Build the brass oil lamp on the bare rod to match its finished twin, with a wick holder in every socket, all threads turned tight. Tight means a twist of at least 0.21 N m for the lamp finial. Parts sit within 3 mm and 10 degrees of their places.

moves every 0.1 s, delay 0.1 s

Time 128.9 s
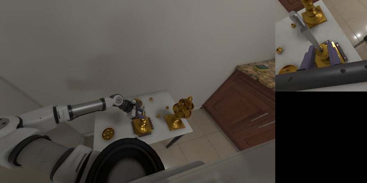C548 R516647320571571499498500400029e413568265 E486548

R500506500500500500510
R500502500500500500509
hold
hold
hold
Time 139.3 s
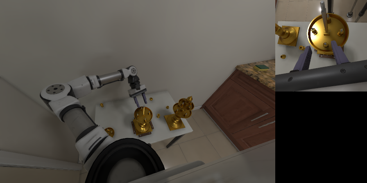C548 R513634340541577451424500435048e431571301 E486548

R515518544498470498500
R524525538498471498500
R529531534499472498500
R533534531500474498500
R534535530500475498500
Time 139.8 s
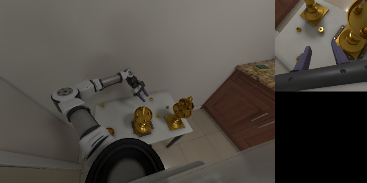C548 R524647358560575473459499409048e433580305 E486548

R532535531500475498500
R527536534500474497500
R521534539500473497500
R515533542500473498500e515511512
R509532540501474498500
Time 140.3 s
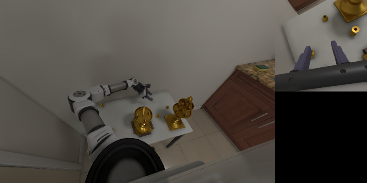C548 R536665377569572502504499400048e440590311 E486548

R506531533501477498500
R503528520501484498500
R502522508501491499500
R500514501
hold
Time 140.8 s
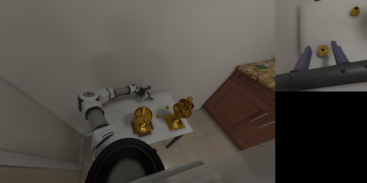C548 R538677386568570520529500404048e444595313 E486548

hold
hold
R503507501
R506515502
R507520501
R505520501
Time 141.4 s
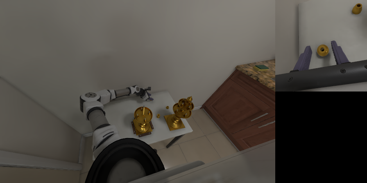C548 R539681386568570520528500404048e447599314 E486548

R502515501
R501509500
R500504500
hold
hold
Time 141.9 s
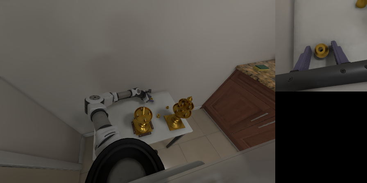C548 R540687387568570520528500404048e448603314 E486548

R500500500500500500473
hold
hold
hold
hold
hold
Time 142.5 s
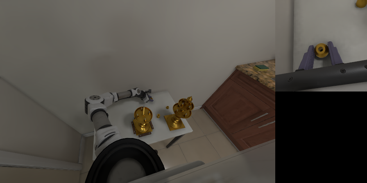C548 R540687387568570520528500404032e448603314 E486548

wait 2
R500487499500501500500
R499474497500503500500
R496461490500507500500
R492456480500512500500
R487456472500515500500
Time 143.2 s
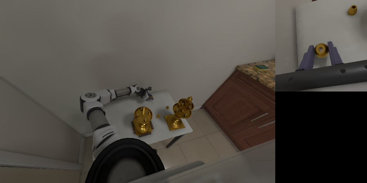C548 R538673382569571514520500402032e443594312 E486548

R484460465500515500500
R483462462500514500500
R482462461500514500500
R480463462500514500500
R479462463499514500500e479480476
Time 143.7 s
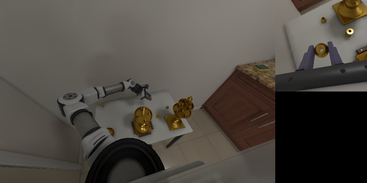C548 R530653364570571497495501400032e430584301 E486548

R478462464499513500500e481479477
R477462465500513500500
R476462466500513499500
R475460468500512499500
R474460469499512500500
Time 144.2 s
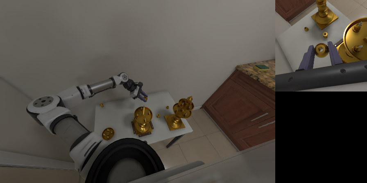C548 R518633346568571482473501404032e421574288 E486548

R474460470499511500500e489479475
R474459471500511500500
R475460471500511500500
R481464471500512500500
R490470471499511500500
